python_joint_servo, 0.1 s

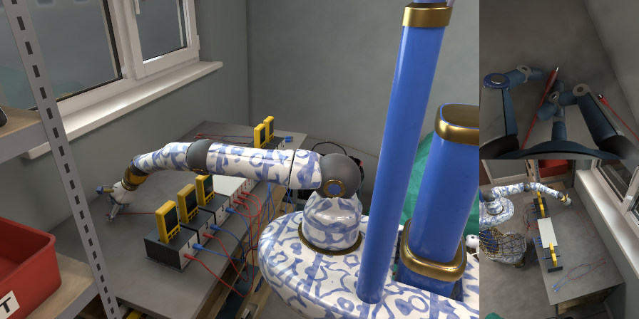R joints -11 84 -37 41 77 36 20, 839 31 773, 58 19 -79, 47 -87 14, 24, tips 0 -35 139, -18 -10 95, -4 2 144. Torso joints 529. Base. Camera -63 696 1501, 42 -78 -47, -89 -46 -4
arm.servo_j([-0.186, 1.474, -0.646, 0.713, 1.341, 0.626, 0.348])
arm.gripper.move(0.024)
arm.move_thumb(0.000, -0.035, 0.139)
arm.move_index(-0.018, -0.010, 0.095)
arm.move_middle(-0.004, 0.002, 0.144)
torso.move(0.529)
base.move(0.000, 0.000, 0.000)

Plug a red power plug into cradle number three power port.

arm.gripper.move(0.014)
arm.move_thumb(0.000, -0.020, 0.141)
arm.move_middle(-0.003, 0.003, 0.144)
